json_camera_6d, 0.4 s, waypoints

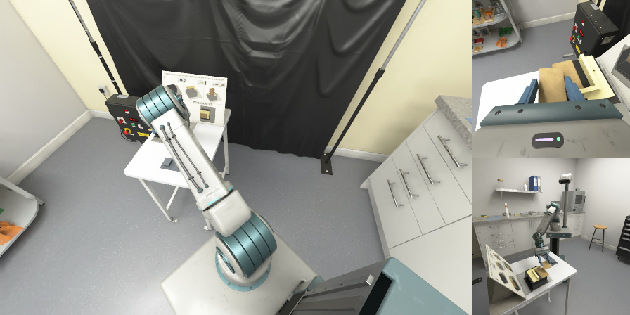R -405 -156 972, -72 17 68, 38 -72 58, 54. Base. Camera 760, 0 -64 -77
{"arm": {"position": [-0.405, -0.156, 0.972], "rotation": [-0.588, -0.674, -0.447, 0.378, -0.718, 0.585], "gripper": 0.054}, "base": [0.000, 0.000, 0.000]}

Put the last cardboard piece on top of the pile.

{"arm": {"position": [-0.413, -0.161, 0.976], "rotation": [-0.597, -0.655, -0.464, 0.338, -0.729, 0.595], "gripper": 0.051}, "base": [0.000, 0.000, 0.000]}
